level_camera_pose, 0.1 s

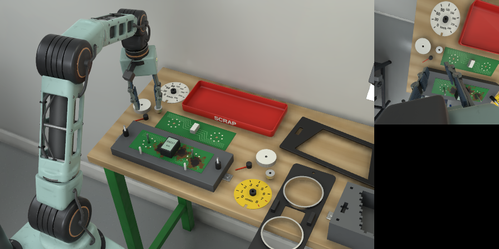R -219 1103 1216, 0 100 0, 100 0 0, 50. Base. Camera 1163, -6 70 71, 100 9 0
R445776554500600500600500500050 B500500500

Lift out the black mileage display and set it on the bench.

R451773543500600499599500486050
